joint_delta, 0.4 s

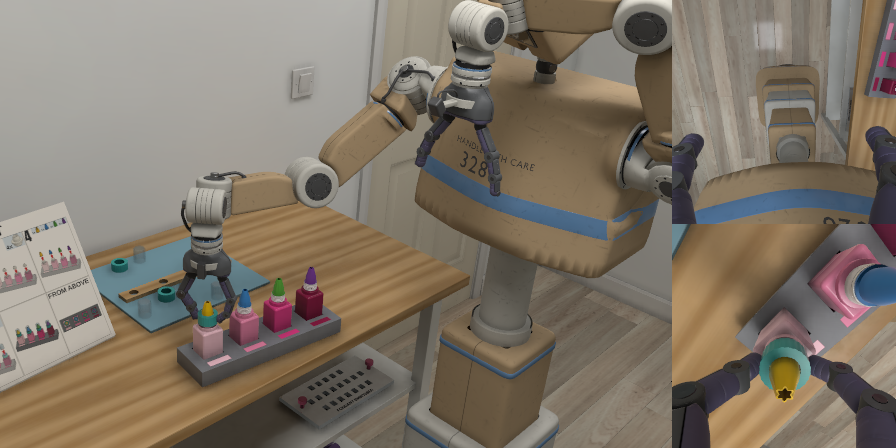R joints 46 10 24 49 -66 -101 -84, 482 -377 123, 0 0 -100, -58 81 0, 31, tips 0 -23 146, 0 24 146. L joints 154 -6 -108 88 -64 64 -80, 283 19 509, 0 0 -100, 0 -100 0, 126, tips 0 75 146, 0 -74 147. Torso joints 685. Base. Camera 1281 675 973, -66 -61 -44, -70 71 7

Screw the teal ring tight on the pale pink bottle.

R450469483607718474820485t500525489i500463482 L500499500499500500500500 B500500500
